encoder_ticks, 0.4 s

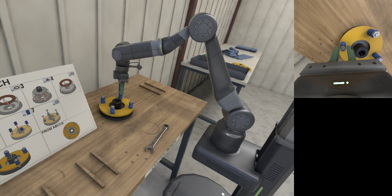R joints -24 44 65 0 71 -28, 624 181 88, 0 0 -100, -79 61 0, 25. Torso joints 411. Base. Camera 71 816 536, 45 -75 -49, -81 -57 13
1773,2548,2786,2046,2858,1729,25,411,0,0,2048

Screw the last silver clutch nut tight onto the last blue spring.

1773,2547,2788,2045,2856,1121,25,411,0,0,2048
